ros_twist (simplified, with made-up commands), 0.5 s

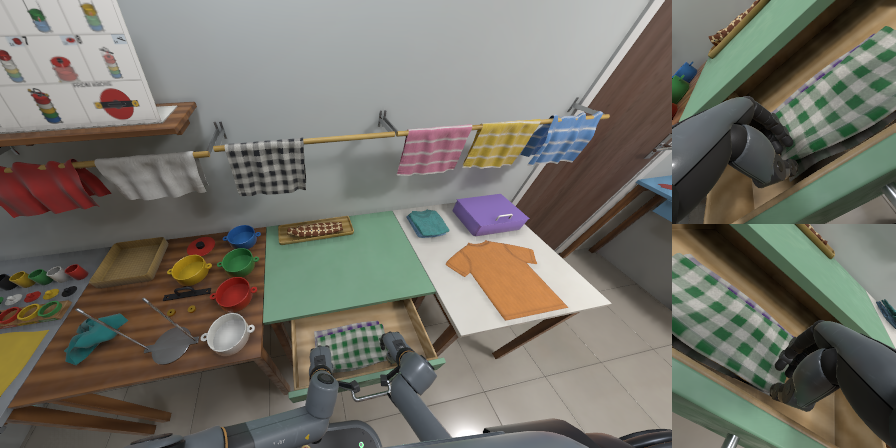R 364 -212 713, 1 1 -100, 100 8 1, 18, tips 17 30 124, 25 64 125, 6 64 125, -13 40 67. L 346 7 711, 1 0 -100, -100 -9 -1, 18, tips 17 -30 123, 25 -64 125, 6 -64 125, -13 -40 66. Base. Head -6 45. Camera 131 -8 1601, 71 -7 -70, -10 -100 0

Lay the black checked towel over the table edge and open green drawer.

right_twist: {linear: {x: 0.003, y: 0.001, z: 0.045}, angular: {x: 0.00, y: 0.00, z: 0.00}}
right_gripper: {position: 0.018}
right_thumb: {thumb_x: 0.000, thumb_y: 0.000, thumb_z: 0.000}
right_index: {index_x: 0.000, index_y: 0.000, index_z: 0.000}
right_middle: {middle_x: 0.000, middle_y: 0.000, middle_z: 0.000}
right_ring: {ring_x: 0.000, ring_y: 0.000, ring_z: 0.000}
left_twist: {linear: {x: 0.003, y: 0.001, z: 0.045}, angular: {x: 0.00, y: 0.00, z: 0.00}}
left_gripper: {position: 0.019}
left_thumb: {thumb_x: 0.000, thumb_y: 0.000, thumb_z: 0.000}
left_index: {index_x: 0.000, index_y: 0.000, index_z: 0.000}
left_middle: {middle_x: 0.000, middle_y: -0.002, middle_z: 0.000}
left_ring: {ring_x: 0.000, ring_y: 0.000, ring_z: 0.000}
cmd_vel: {linear: {x: 0.000, y: 0.000}, angular: {z: 0.000}}
head: {pan: 0.00, tilt: 0.00}
